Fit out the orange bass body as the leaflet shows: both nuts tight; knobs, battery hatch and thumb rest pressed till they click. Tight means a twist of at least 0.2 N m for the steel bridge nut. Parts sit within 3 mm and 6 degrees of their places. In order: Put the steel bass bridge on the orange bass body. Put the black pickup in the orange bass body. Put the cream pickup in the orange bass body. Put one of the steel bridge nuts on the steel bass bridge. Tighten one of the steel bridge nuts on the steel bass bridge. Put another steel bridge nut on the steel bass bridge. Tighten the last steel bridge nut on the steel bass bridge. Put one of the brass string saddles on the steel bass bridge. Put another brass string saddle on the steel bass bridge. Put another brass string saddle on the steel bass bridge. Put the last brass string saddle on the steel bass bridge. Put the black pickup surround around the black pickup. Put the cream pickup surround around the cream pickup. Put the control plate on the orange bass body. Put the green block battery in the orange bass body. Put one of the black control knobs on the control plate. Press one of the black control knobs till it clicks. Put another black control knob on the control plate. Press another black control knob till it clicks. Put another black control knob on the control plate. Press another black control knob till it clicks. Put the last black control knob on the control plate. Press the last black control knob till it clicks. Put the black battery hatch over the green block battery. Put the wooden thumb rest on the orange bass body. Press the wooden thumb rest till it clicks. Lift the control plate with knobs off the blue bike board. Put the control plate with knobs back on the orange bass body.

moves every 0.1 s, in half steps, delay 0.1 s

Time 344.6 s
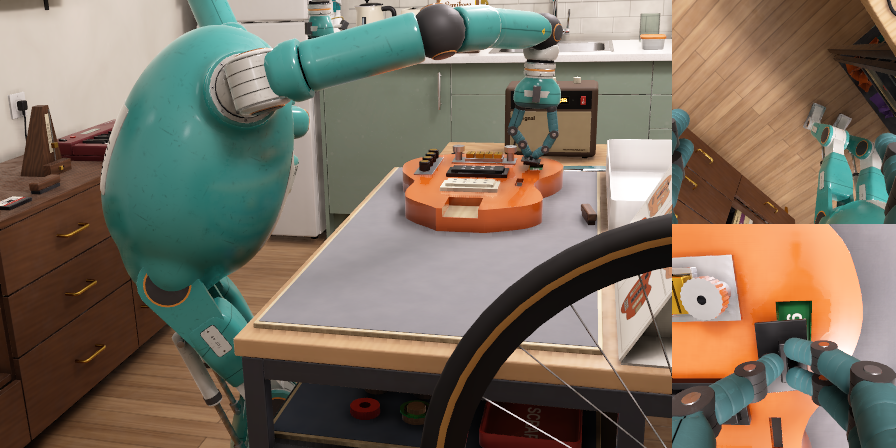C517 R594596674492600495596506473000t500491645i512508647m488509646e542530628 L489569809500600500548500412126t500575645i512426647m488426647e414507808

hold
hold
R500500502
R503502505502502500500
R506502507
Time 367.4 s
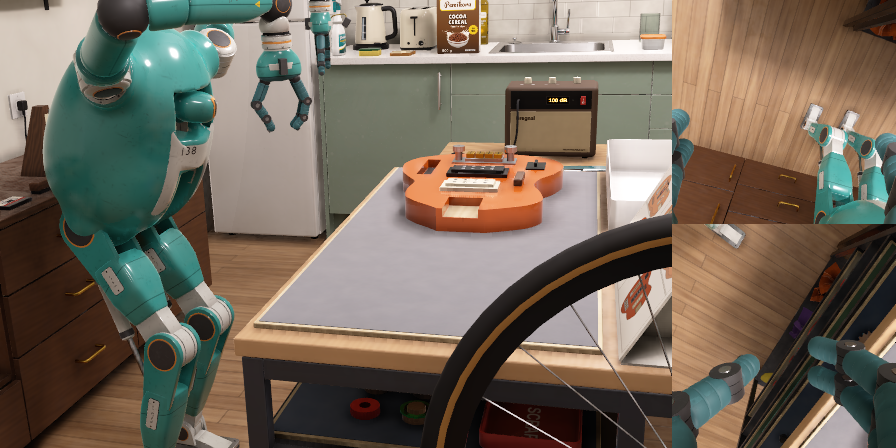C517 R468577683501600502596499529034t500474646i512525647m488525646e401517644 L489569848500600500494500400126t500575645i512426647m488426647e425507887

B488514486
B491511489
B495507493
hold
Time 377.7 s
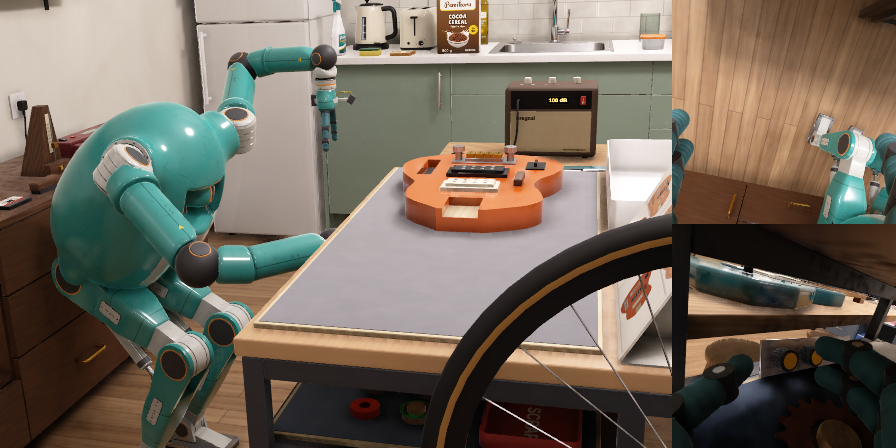C517 R543646719587500550548472417043t500469646i512530647m488530646e424642658 L490622850500600500490500401126t500575645i512426647m488426647e428572893

hold
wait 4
R500500498
hold
hold
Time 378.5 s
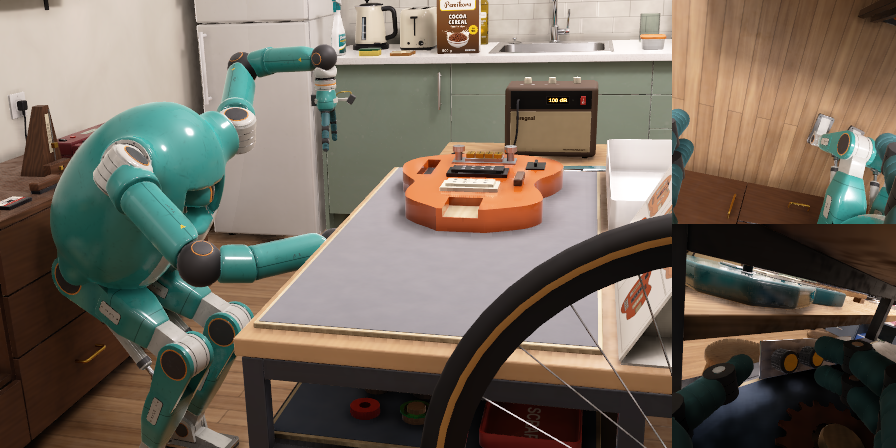C517 R544646719587500550548472417043t500469646i512530647m488530646e425642658 L490622850500600500490500401126t500575645i512426647m488426647e428572893

hold
R500500502t500501500i500499500m500499500
R505500505
R508500507500502498500
R508500509
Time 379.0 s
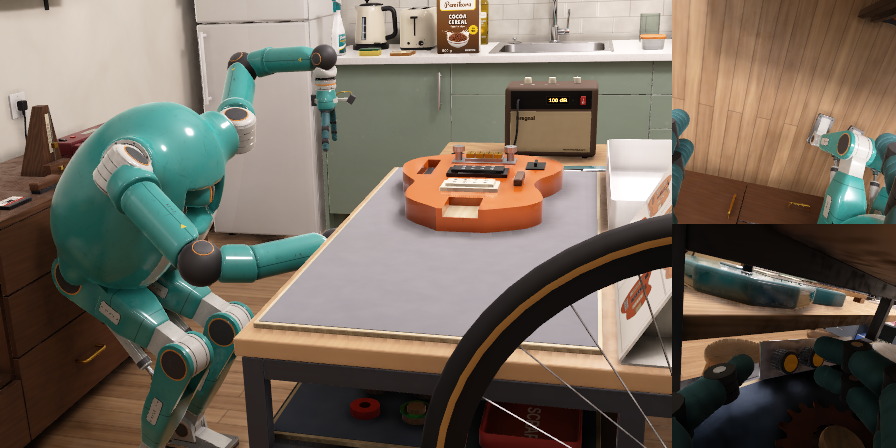C517 R544646720587500550548472417042t500470646i512529647m488529646e426643660 L490622850500600500490500401126t500575645i512426647m488426647e428572893

R508502509
R508502509498500500500
R508504507
R509504504496502503500
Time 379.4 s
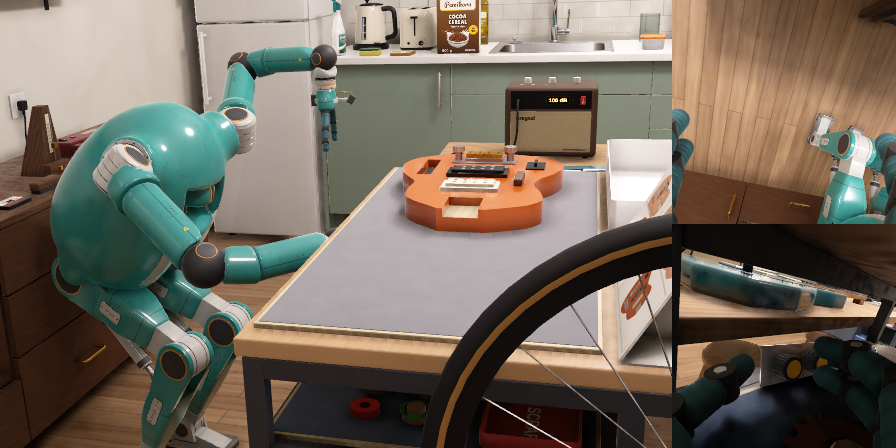C517 R546647722587500549547471417041t500470646i512529647m488529646e427644662 L490622850500600500490500401126t500575645i512426647m488426647e428572893

R509504504497502505500
R509504506497500507500
R509504504497500507500
R509504504495500507500
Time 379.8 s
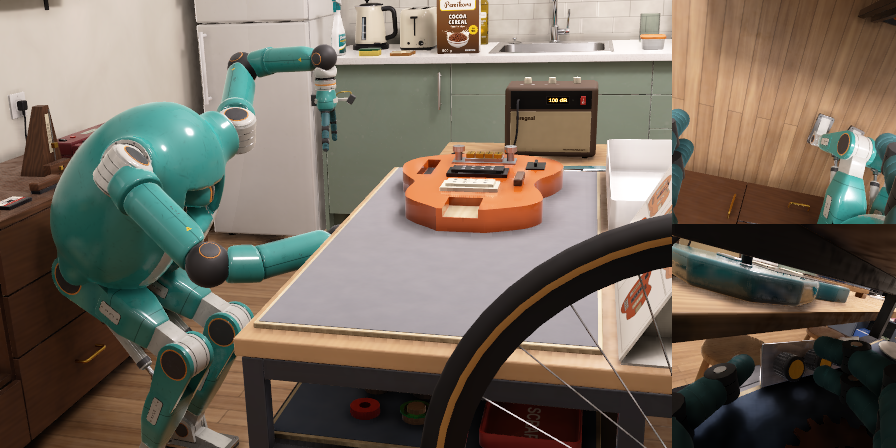C517 R548648723587505549548471417041t500470646i512529647m488529646e429644663 L490622850500600500490500401126t500575645i512426647m488426647e428572893

R509506504495500507500
R509506504497500507500
R507506505497500505500
R509504506497500505500e508500509
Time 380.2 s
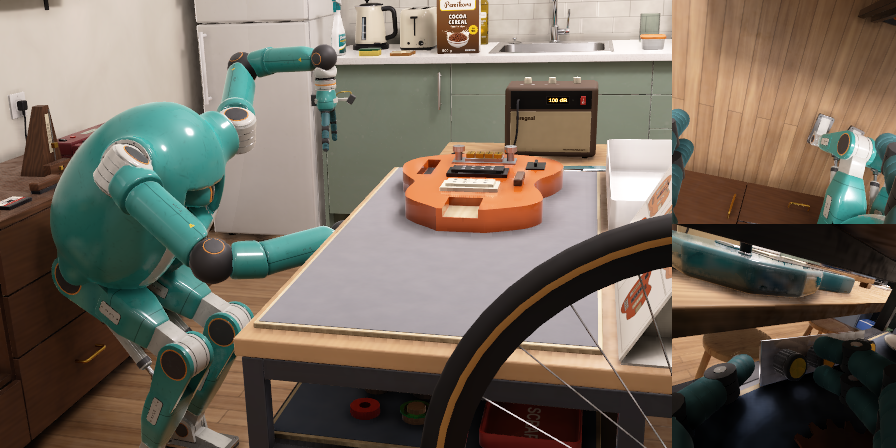C517 R550649724587510549549471418041t500470646i512529647m488529646e431642664 L490622850500600500490500401126t500575645i512426647m488426647e428572893

R509504506495500507500e510498510
R509504504495500507500
R509504504495500507500
R509508504497500507500
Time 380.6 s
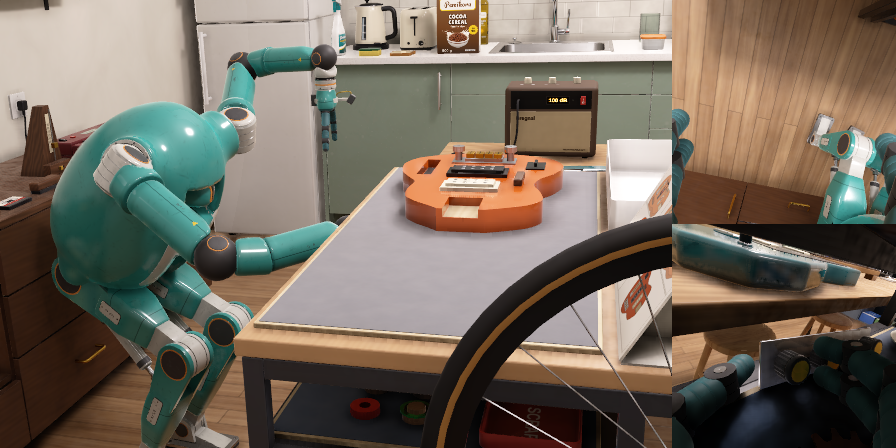C517 R552650725586516548551471419041t500470646i512529647m488529646e433641666 L490622850500600500490500401126t500575645i512426647m488426647e428571893

R509504504497500507500
hold
hold
hold
